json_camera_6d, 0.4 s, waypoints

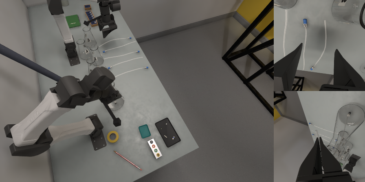R -75 23 623, 30 -11 95, -74 60 30, 3. L -241 -403 988, -4 45 89, -42 -82 39, 75. Camera 830, 5 -46 -89
{"right": {"position": [-0.075, 0.023, 0.623], "rotation": [0.603, 0.791, -0.100, -0.741, 0.602, 0.298], "gripper": 0.003}, "left": {"position": [-0.241, -0.403, 0.988], "rotation": [-0.908, 0.354, -0.225, -0.417, -0.819, 0.395], "gripper": 0.075}}

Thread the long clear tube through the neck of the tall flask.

{"right": {"position": [-0.086, 0.066, 0.664], "rotation": [0.333, 0.942, -0.045, -0.918, 0.335, 0.214], "gripper": 0.000}, "left": {"position": [-0.241, -0.403, 0.988], "rotation": [-0.908, 0.354, -0.225, -0.417, -0.819, 0.395], "gripper": 0.075}}
